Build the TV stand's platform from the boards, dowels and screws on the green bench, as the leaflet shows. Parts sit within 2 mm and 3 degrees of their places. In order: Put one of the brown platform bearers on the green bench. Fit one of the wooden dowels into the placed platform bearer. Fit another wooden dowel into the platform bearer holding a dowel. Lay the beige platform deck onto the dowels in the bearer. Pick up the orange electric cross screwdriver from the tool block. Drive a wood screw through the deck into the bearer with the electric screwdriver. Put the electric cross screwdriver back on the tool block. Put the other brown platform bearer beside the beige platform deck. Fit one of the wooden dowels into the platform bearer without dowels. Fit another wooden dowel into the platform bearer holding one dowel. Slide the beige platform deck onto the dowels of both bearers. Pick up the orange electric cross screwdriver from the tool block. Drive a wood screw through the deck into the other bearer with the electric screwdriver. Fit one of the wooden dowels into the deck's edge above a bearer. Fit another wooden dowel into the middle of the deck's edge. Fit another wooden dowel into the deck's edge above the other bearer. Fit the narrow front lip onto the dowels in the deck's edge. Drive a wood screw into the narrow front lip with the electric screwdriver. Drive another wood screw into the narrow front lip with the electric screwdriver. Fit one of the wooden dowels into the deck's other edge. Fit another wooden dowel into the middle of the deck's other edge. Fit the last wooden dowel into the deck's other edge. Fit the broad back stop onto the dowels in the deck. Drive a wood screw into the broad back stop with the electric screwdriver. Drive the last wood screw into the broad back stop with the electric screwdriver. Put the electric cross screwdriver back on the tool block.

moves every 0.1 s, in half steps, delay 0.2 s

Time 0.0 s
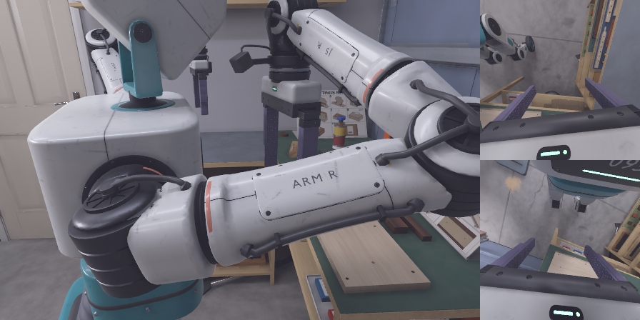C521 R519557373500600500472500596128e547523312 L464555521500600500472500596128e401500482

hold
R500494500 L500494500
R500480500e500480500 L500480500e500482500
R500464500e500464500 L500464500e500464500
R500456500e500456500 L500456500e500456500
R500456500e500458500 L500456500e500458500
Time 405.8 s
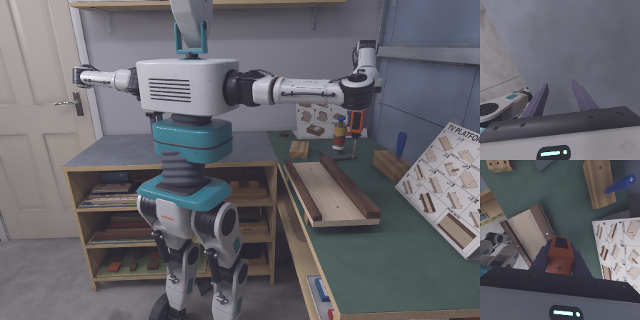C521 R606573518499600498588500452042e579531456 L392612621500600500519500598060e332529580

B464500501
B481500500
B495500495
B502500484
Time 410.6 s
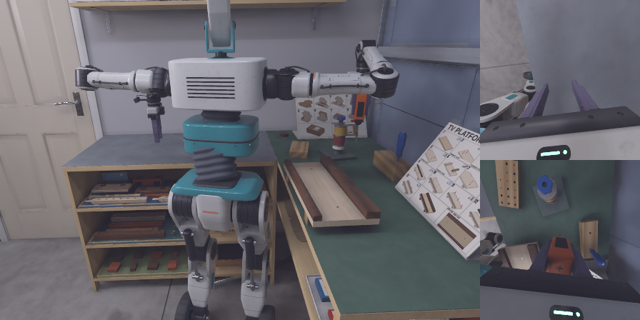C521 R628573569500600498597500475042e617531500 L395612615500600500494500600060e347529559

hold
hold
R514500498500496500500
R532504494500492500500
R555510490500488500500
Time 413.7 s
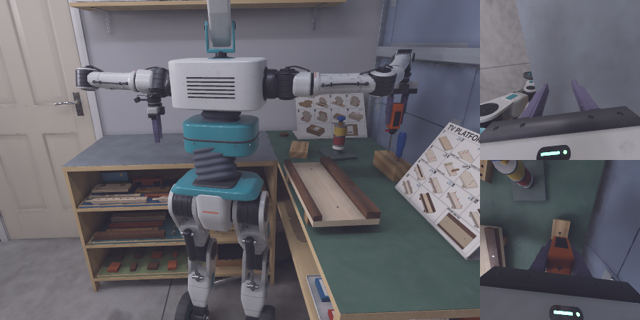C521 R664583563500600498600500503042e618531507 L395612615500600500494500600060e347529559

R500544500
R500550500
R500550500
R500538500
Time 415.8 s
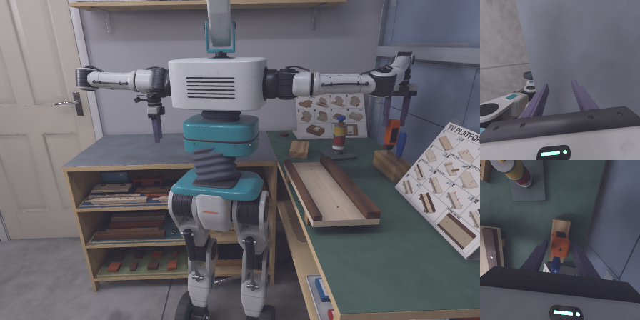C521 R664582563500600499600500503062e618531507 L395612615500600500494500600060e347529559

R409476517
R399488518498500501509
R396494521500500503500
R396496521500500503509
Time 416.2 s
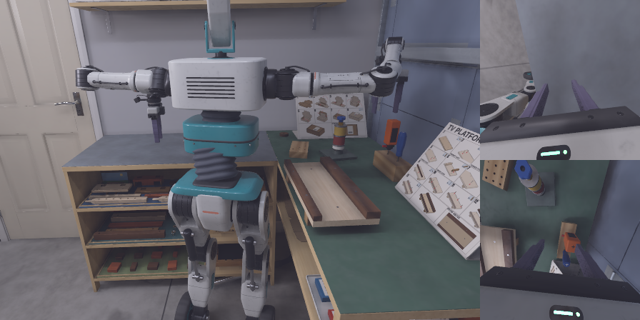C521 R651570565501600499600499503080e617531504 L395612615500600500494500600060e347529559

R398498519
R397500518500500503510
R395504519
R395506522503500503509
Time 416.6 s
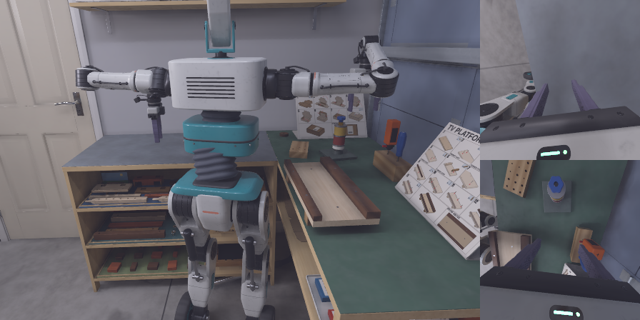C521 R629569570501600499600499503098e617531502 L395612615500600500494500600060e347529559

R395508522
R396510521500500503508
R402512518e504492536 Le502500499
R411512516500500503503e502492536
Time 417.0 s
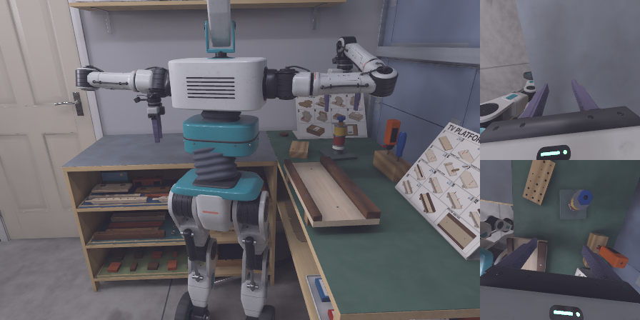C521 R607569574502600500600498503117e618531505 L395612615500600500494500600060e347529559

R431508512e500494531
R457508508e501498523
R478504505e499494508
R493502501e502498499
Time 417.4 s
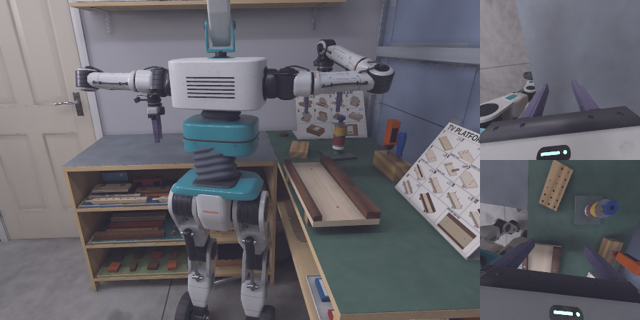C521 R589572577501600500600499502128e618529513 L395612615500600500494500600060e347530559

hold
hold
hold
hold
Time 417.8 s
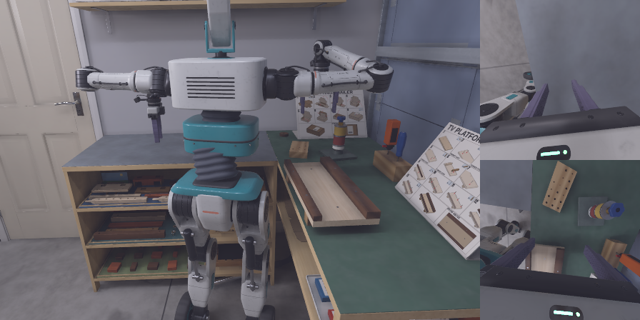C521 R586572578501600500600499503128e618529515 L395612615500600500494500600060e347530559

hold
hold
hold
hold
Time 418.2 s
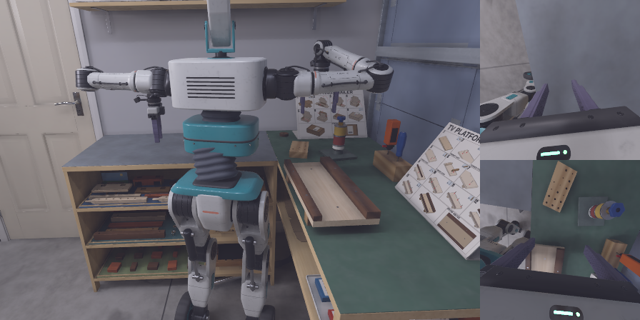C521 R586572578500600500600500503128e618529514 L395612615500600500494500600060e347530559

hold
hold
hold
hold
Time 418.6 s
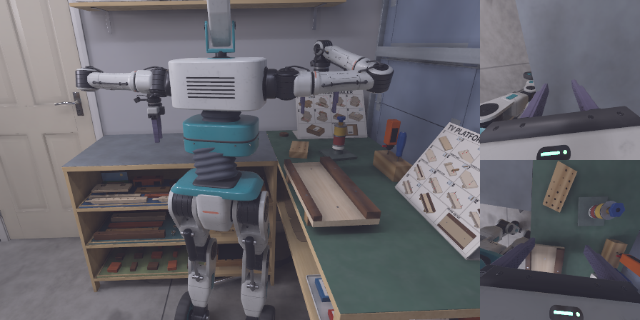C521 R586572578500600500600500503128e618529514 L395612615500600500494500600060e347530559

done
